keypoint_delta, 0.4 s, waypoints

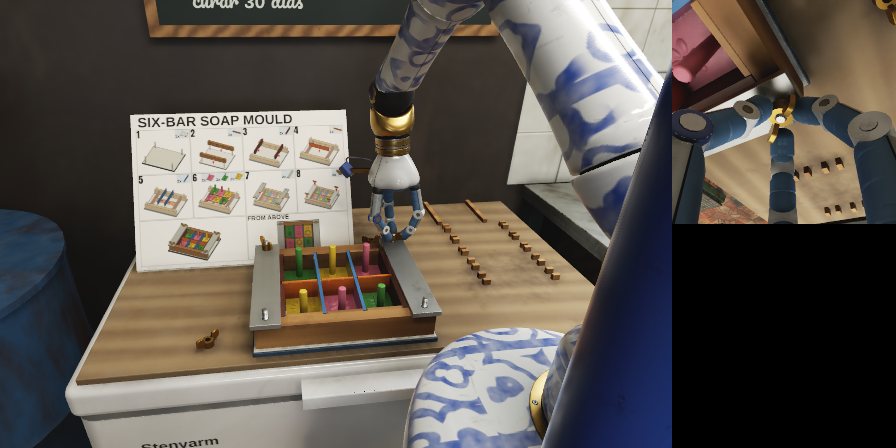R 112 392 729, 7 99 -9, 79 0 61, 17, tips 0 -18 148, 13 7 147, -15 7 147. Base. Camera 1336, 0 46 89, 100 -1 0

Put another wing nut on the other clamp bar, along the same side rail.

R512500501462501526491501465t500498498i506504500m494501499 B500500500
